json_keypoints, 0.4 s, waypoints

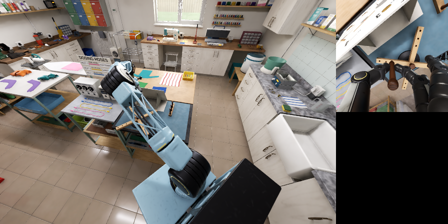R 901 -128 263, -4 1 -100, -100 -1 4, 8, tips 0 -17 175, 30 94 177, 0 15 178, -30 94 176. Base. Camera 4 155 947, 54 -41 -73, -61 -79 0
{"arm": {"points": [905.2, -128.2, 383.2, 915.0, -127.3, 262.8, 886.8, -127.7, 263.8], "thumb": [0.0, -16.7, 175.4], "index": [30.3, 94.4, 176.5], "middle": [0.0, 14.8, 178.0], "ring": [-30.3, 94.1, 176.0]}, "base": [0.0, 0.0, 0.000]}

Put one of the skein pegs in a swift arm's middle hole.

{"arm": {"points": [927.6, -63.0, 283.2, 933.9, -61.6, 163.0, 913.9, -61.8, 163.6], "thumb": [0.0, -6.8, 171.0], "index": [30.3, 94.4, 176.6], "middle": [0.0, -3.0, 170.8], "ring": [-30.3, 94.1, 175.9]}}
